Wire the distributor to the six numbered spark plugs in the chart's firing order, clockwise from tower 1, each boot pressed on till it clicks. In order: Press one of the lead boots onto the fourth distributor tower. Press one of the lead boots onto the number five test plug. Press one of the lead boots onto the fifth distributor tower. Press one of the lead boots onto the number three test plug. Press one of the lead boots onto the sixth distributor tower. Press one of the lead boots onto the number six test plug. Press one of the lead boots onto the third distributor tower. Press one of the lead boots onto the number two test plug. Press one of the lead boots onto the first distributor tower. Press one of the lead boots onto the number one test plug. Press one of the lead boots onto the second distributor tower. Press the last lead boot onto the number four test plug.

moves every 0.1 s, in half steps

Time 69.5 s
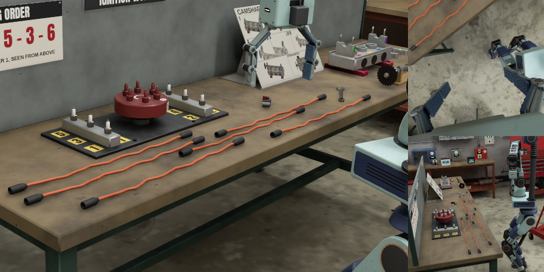C520 R546594583500600500585500552138e626511620

hold
B501502502
B503506505
B507511511
B510517516
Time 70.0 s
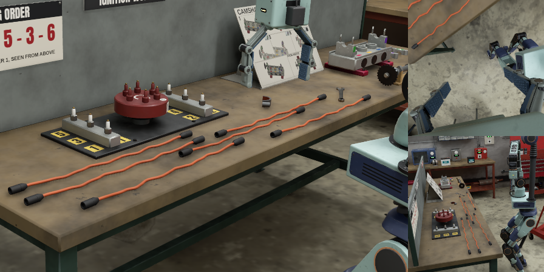C520 R543594581500600500584501554138e623511619

B513523521
B516528526
B518531530
B519533532
B520536533
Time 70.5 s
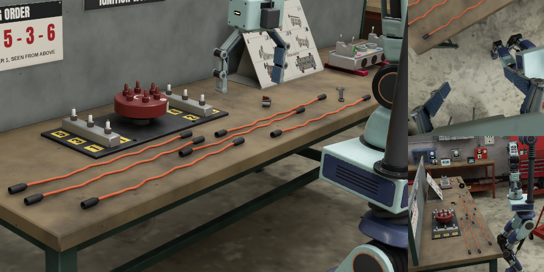C520 R530594571500600500579500562138e604511616

B521537534
B521536534
B520534533
B518533531
B517531529
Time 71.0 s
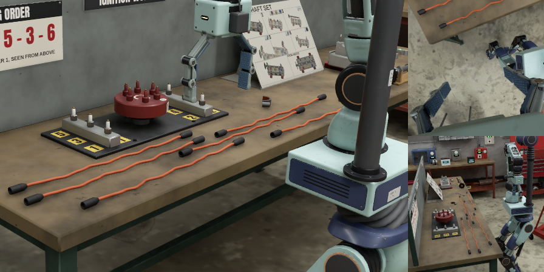C520 R512594554500600500570500572138e582511610

B515527525
B512521520
B509516515
B506510510
B503505505
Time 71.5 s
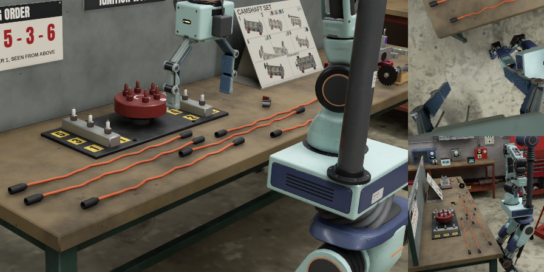C520 R505594545500600500565500576138e570511605

hold
hold
hold
hold
hold
R497508521500494494460
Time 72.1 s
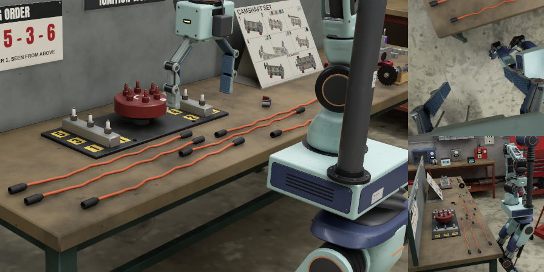C520 R505594545500600500565500576138e570511605

R496516547500488492460
R495524572501480486460
R495530590502474482460
R492534599503472479460
R493536603501472477460
